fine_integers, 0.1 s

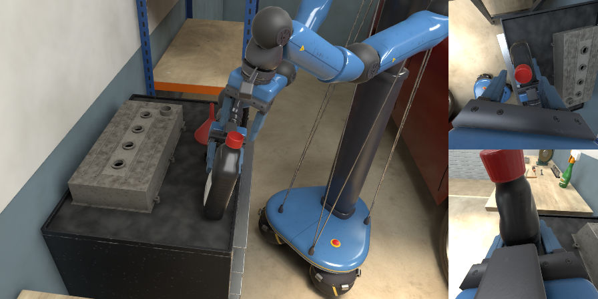R 777 101 112, 64 68 -36, 76 -61 21, 60. L 764 132 251, 16 -13 -98, 38 -91 18, 64. Camera 1195 599 675, -51 -61 -61, -78 62 3
77729,10083,11221,-20367,-11634,-15451,6034,76445,13195,25080,29118,6010,2025,6400

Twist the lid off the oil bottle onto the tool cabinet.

77678,10023,11248,-20371,-11638,-15461,5043,76475,13060,24730,29021,6401,1932,6000
